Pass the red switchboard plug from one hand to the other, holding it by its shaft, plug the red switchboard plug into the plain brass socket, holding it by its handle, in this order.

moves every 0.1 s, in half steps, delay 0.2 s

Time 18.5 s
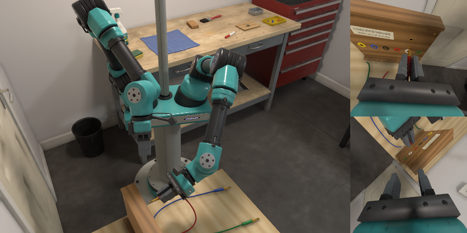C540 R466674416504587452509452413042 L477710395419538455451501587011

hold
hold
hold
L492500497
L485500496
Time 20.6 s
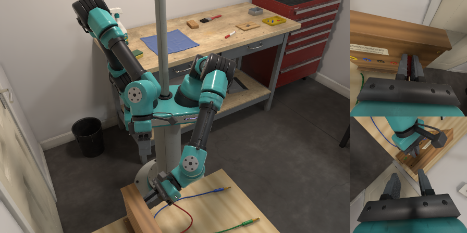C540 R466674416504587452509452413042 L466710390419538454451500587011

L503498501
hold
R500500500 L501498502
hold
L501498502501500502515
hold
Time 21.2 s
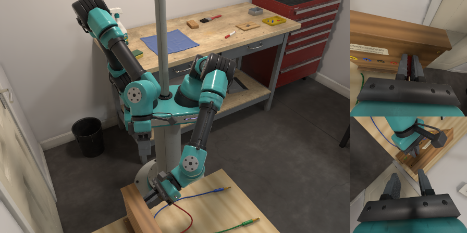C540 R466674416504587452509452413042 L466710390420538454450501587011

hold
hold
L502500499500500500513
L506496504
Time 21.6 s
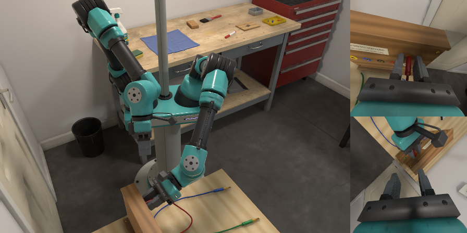C540 R466674416504587452509452413042 L466710390420537454450500587026

R500500500 L515490508500500500516
L534474519
L553460530500500500509
L562452534
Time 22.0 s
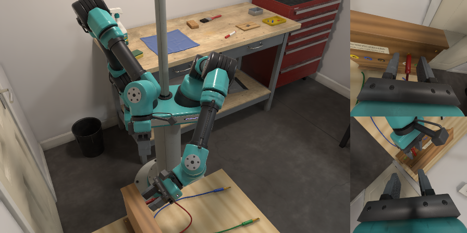C540 R466674416504587452509452413042 L470707392420537454450500587050

L559454533
L541466524
L522482513
L509494504
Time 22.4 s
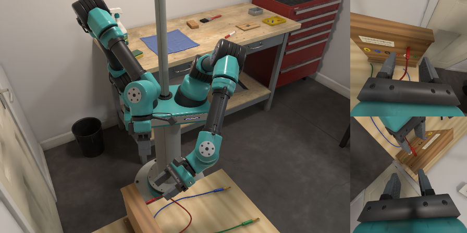C540 R466674416504587452509452413042 L481698399420537454450500587056

L503498501
hold
hold
hold
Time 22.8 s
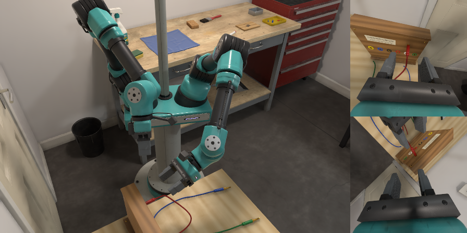C540 R466674416504587452509452413042 L483697399420537454450500587056

hold
hold
hold
hold
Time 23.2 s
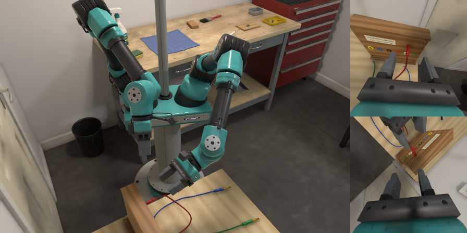C540 R466674416504587452509452413042 L482697399420537454450500587056

hold
hold
hold
hold
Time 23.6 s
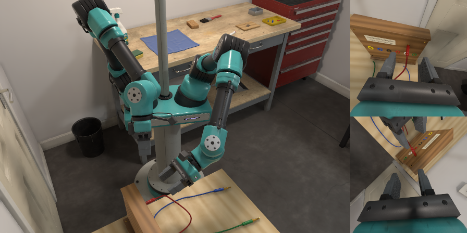C540 R466674416504587452509452413042 L482697399420537454450500587056

done
